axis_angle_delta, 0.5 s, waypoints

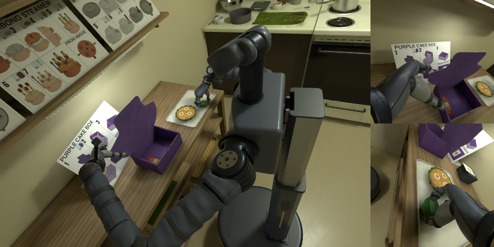R 401 -449 21, 1 2 -100, 64 77 2, 46, tips 15 15 124, 24 76 126, 7 76 125, -10 40 59, -21 39 54. L 595 165 281, -13 -73 -67, -98 17 0, 96, tips 15 12 123, 21 -106 124, 4 -106 125, -13 -107 122, -28 -104 102. Base. Camera -16 562 950, 36 -62 -70, -93 -31 -20

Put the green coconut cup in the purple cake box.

right position: 0.0 0.0 4.0; gripper: 3.1; thumb: 0.0 1.1 -0.1; index: -0.1 -0.6 -0.1; middle: 0.0 -0.7 -0.1; ring: -0.1 0.2 -0.2; little: 0.0 0.2 -0.3
left position: 0.0 0.0 0.1
base: 0.0 0.0 0.0
